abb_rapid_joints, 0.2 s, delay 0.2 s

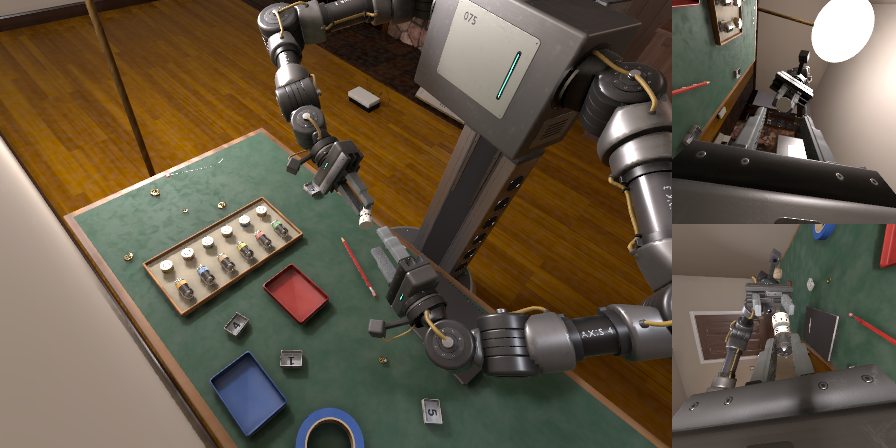R joints 74 23 -96 102 -8 11 -36, 478 116 992, -6 97 -22, 28 -20 -94, 21. L joints 65 58 -90 92 -5 60 151, 501 211 990, -9 -100 0, 0 0 100, 49. Torso joints 724. Camera 828 490 1521, -40 -51 -76, -85 51 10
T_ROB_R: MoveAbsJ [73.5,23.1,-96.0,101.6,-7.7,10.6,-36.2], vmax, fine, tool0;
T_ROB_R: g_MoveTo 20.6;
T_ROB_L: MoveAbsJ [64.6,58.3,-89.8,92.4,-4.8,60.2,150.6], vmax, fine, tool0;
T_ROB_L: g_MoveTo 49.5;
Set_torso [724.3];

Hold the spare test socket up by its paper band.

T_ROB_R: MoveAbsJ [73.7,23.2,-95.9,101.7,-7.8,10.6,-36.0], vmax, fine, tool0;
T_ROB_R: g_MoveTo 12.5;
T_ROB_L: MoveAbsJ [65.5,57.0,-91.8,94.1,-1.9,57.3,152.6], vmax, fine, tool0;
T_ROB_L: g_MoveTo 38.5;
Set_torso [722.4];
